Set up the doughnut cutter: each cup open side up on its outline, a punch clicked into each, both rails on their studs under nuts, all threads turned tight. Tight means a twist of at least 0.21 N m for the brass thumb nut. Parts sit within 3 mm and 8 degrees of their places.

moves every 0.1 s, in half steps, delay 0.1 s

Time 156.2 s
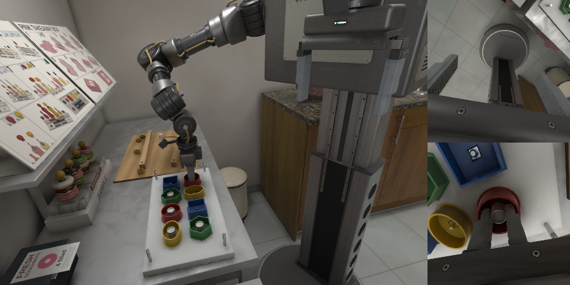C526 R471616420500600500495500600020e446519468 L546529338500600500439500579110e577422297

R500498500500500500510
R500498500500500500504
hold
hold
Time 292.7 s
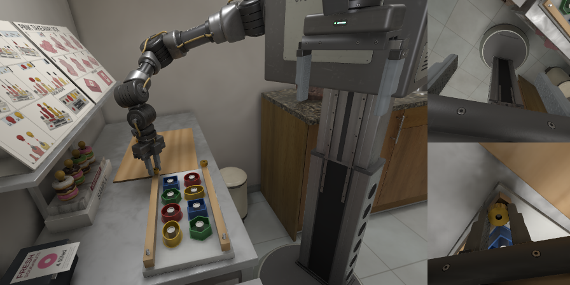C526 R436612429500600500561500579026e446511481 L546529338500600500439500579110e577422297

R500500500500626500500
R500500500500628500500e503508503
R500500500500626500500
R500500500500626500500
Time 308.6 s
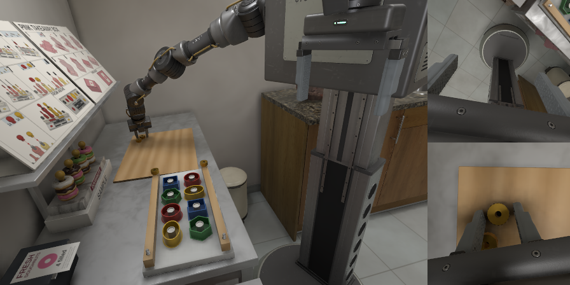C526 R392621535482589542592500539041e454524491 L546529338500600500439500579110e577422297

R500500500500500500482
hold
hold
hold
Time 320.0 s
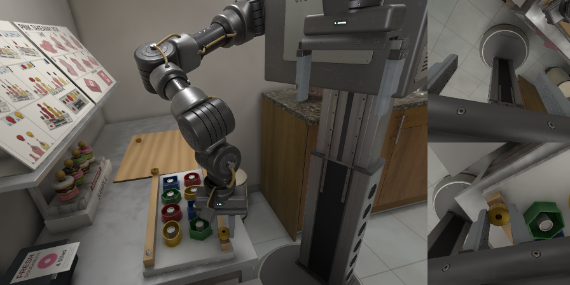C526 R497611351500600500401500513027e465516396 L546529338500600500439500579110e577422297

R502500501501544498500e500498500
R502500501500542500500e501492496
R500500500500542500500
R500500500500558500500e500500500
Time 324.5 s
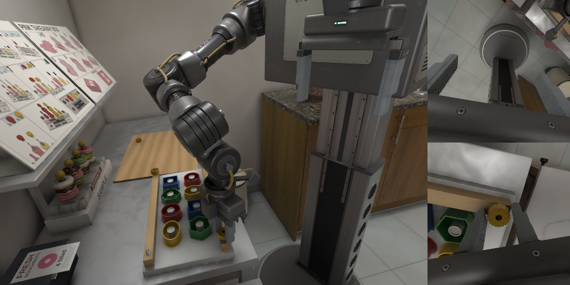C526 R497611351500600500563500422036e467528400 L546529338500600500439500579110e577422297

R500500500500386500500
R500500500500378500500e496460486
R500500500501374498500
R500498500500374500500
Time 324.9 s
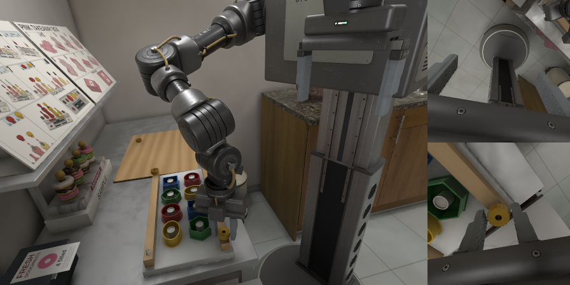C526 R497611351500600500598500480036e465516396 L546529338500600500439500579110e577422297

R500498500500374500500
R500498500500374500500
R500500500500374500500
R502500501500376500500
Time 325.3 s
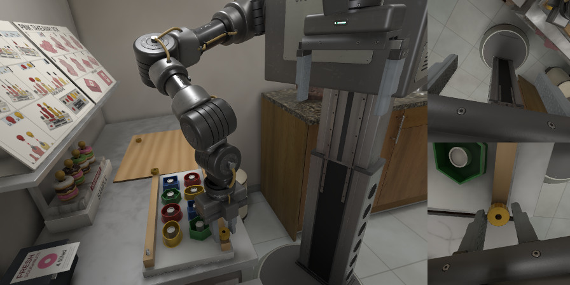C526 R497611351500600500580500560036e466511394 L546529338500600500439500579110e577422297

R502500501500374500500e510464479
R500498500500374500500
R500500500500376500500e509470484
R500500500500374500500e505486491
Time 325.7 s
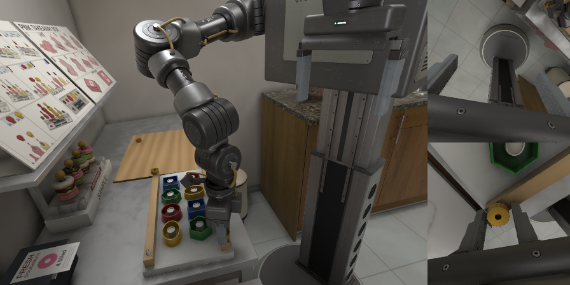C526 R497611351500600500510500599036e467504390 L546529338500600500439500579110e577422297

R500500500500374500500e501498498
R500498500500374500500e501498498
R499500502500376500500e503494497
R499500502500376500500e499500502
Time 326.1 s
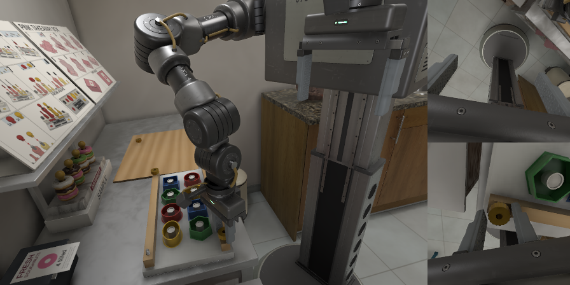C526 R497611351500600500433500575036e468502389 L546529338500600500439500579110e577422297

R500498500500376500500e499500502
R501500498500374500500e500500500
R500500500500374500500e500500500
R500500500500374500500e501500498
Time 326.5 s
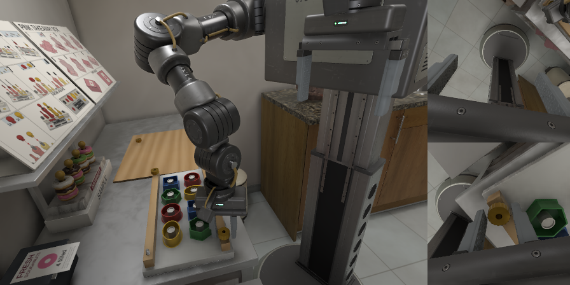C526 R497611351500600500400500502036e468502389 L546529338500600500439500579110e577422297

R500500500500374500500e499500502
R500500500500376500500e500498500
R500500500500378500500e500498500
R500500500500396500500e500496500
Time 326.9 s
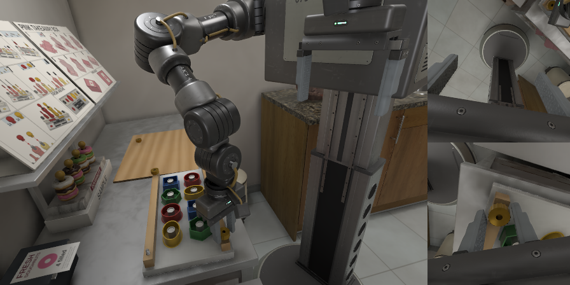C526 R497611351500600500431500427036e468502389 L546529338500600500439500579110e577422297

R500500500500420500500e497508503
R500500500500454500500
hold
hold
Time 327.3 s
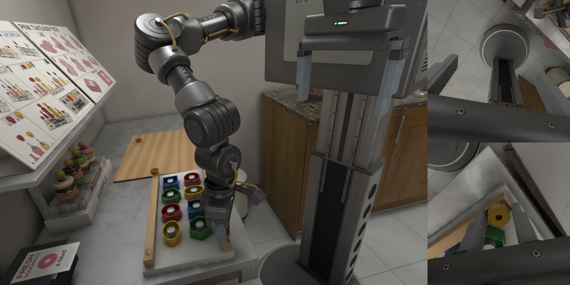C526 R497611351500600500480500402036e468503389 L546529338500600500439500579110e577423297

R502500501500500500487
hold
hold
hold
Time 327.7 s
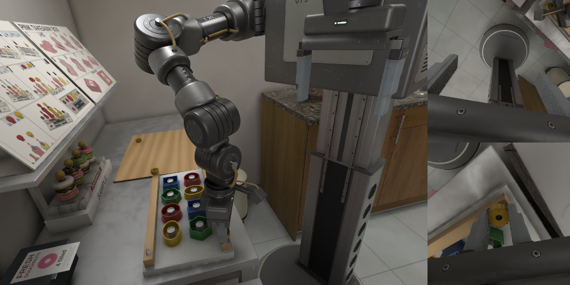C526 R497611351500600500482500402026e468503389 L546529338500600500439500579110e578423297

R500500500500508500500
R500500500500532500496
R500500500500560500500
R500500500500592500500
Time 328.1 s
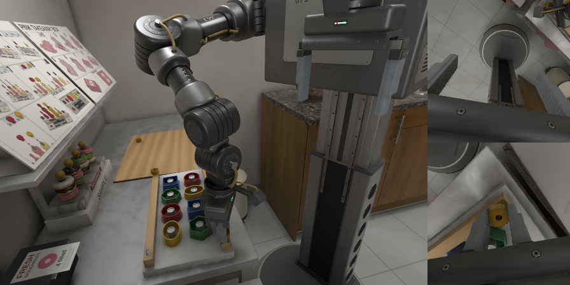C526 R497611351500600500470500405026e468503389 L546529338500600500439500579110e578423297

R500500500500612500500
R502500501500624500500
R500500503500624500500
R500500503498626499500
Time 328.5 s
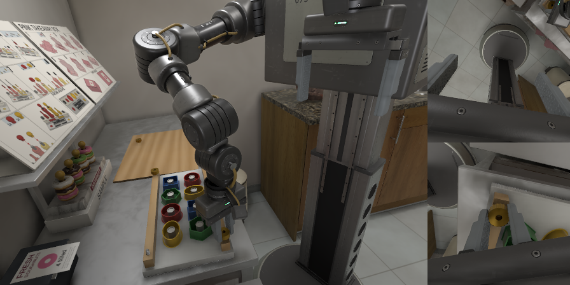C526 R497611351500600500414500449026e466509392 L546529338500600500439500579110e578423297

R500500503500624500500
R502500501500626500500
R502500501500624500500e501522511
R502500501500624500500e500508506
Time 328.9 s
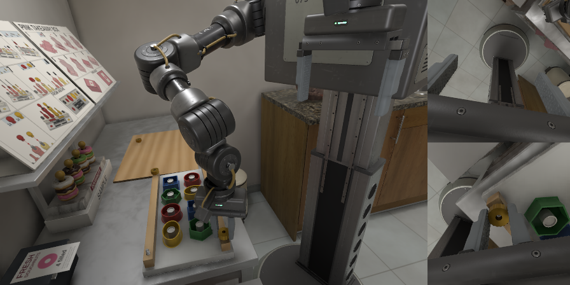C526 R497611351500600500404500529026e465516396 L546529338500600500439500579110e578423297

R502500501500624500500e501494498
R502500501500626500500e500500500
R502500501500626500500e500494497
R502500501500624500500
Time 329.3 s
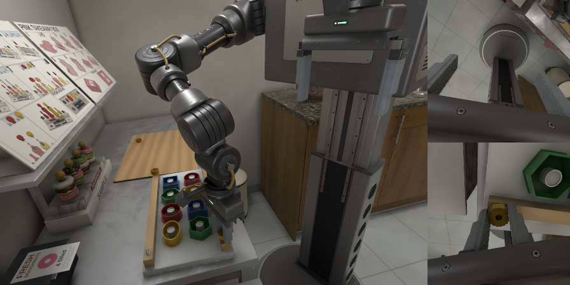C526 R497611351500600500456500590026e466516396 L546529338500600500439500579110e577422297

R502500501500624500500e500498500
R502500501500626500500e500504503
R502500501500624500500e500494497
R502500501500624500500
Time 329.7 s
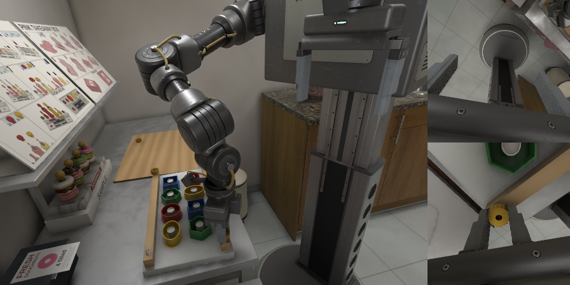C526 R497611351500600500536500593026e466517396 L546529338500600500439500579110e577422297

R502500501500624500500e500500500
R502500501500626500500e500500500
R502500501500628500500e500492497
R502500501500626500500e500502500
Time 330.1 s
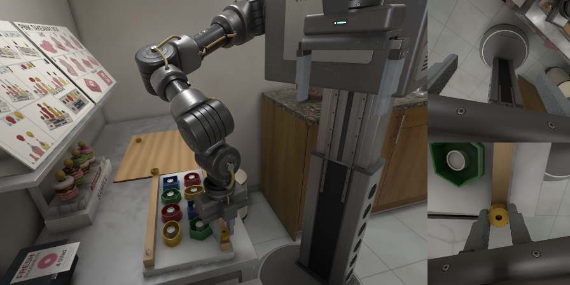C526 R497611351500600500593500537026e465517396 L546529338500600500439500579110e577422297

R500500500500624500500e500498500
R500500500500626500500
R500500500500618500500e500514506
R500500500500602500500
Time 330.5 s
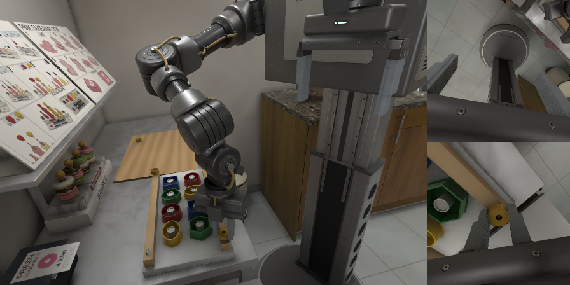C526 R497611351500600500590500457026e465517397 L546529338500600500439500579110e577422297

R500500500500576500500
R500500500500542500500
R500500500500516500500
hold
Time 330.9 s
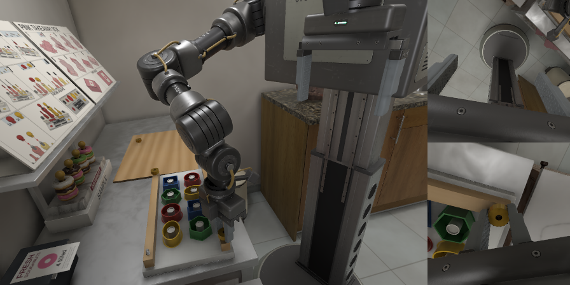C526 R497611351500600500563500422026e466520398 L546529338500600500439500579110e577422297

hold
R500500500500500500510
hold
hold
hold
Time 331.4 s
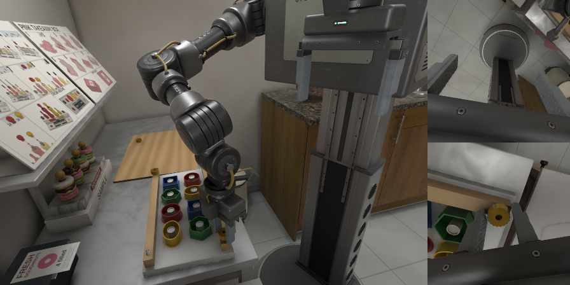C526 R497611351500600500563500422036e466521398 L546529338500600500439500579110e577422297

R500500500500492500500
R500498500500466500500
R500498500500434500500
R502498501500404500500
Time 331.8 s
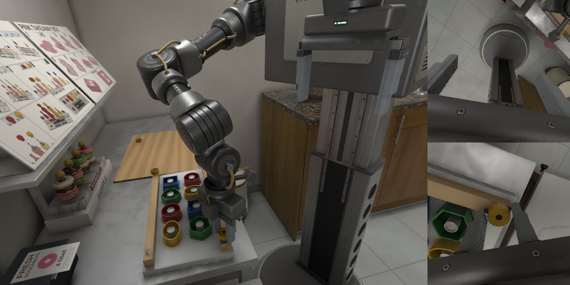C526 R497611351500600500572500431036e466520398 L546529338500600500439500579110e577422297

R500500500500384500500e500466484
R500500500500376500500
R500500500500374500500
R502500501500374500500
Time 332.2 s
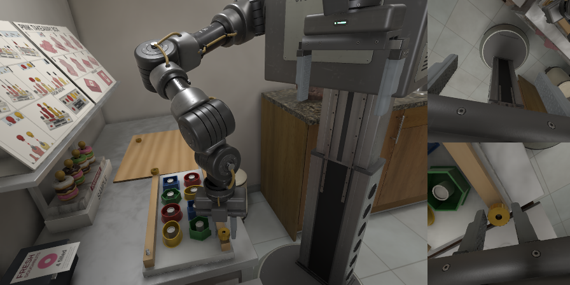C526 R497611351500600500600500499036e466515395 L546529338500600500439500579110e577422297

R500500500500376500500e505464481
R500500500500376500500
R500498500500374500500
R500498500500374500500
